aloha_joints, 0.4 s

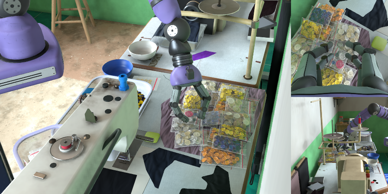R joints 1 65 -47 101 28 16 146, 454 -415 799, -9 -56 -82, -97 22 -4, 31, tips 18 -24 147, 18 24 146, -18 24 147, -18 -24 146. Torso joints 540. Camera 6 -1165 1532, 30 74 -60, 91 -41 -5
[0.010, 1.140, -0.818, 1.756, 0.482, 0.286, 2.554, 0.25, 0.018, -0.024, 0.147, 0.018, 0.024, 0.146, -0.018, 0.024, 0.147, -0.018, -0.024, 0.146, 0.540]

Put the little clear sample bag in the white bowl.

[0.010, 1.140, -0.818, 1.756, 0.482, 0.286, 2.554, 0.11, 0.018, -0.013, 0.147, 0.018, 0.016, 0.146, -0.018, 0.016, 0.147, -0.018, -0.016, 0.146, 0.540]
